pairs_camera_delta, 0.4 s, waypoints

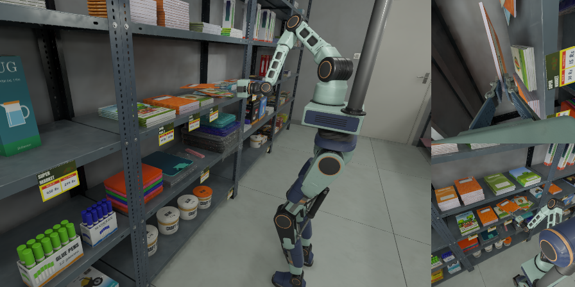R 15 -326 1379, -93 -12 35, 2 93 36, 7. Base. Camera 1263, 5 -92 -38

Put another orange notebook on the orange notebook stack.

position x=-87 y=+60 z=-127 rotation rx=+0.4 ry=+6.8 rz=+5.6 grip=-6 | base forward=+0 left=+0 turn_left=+0.0
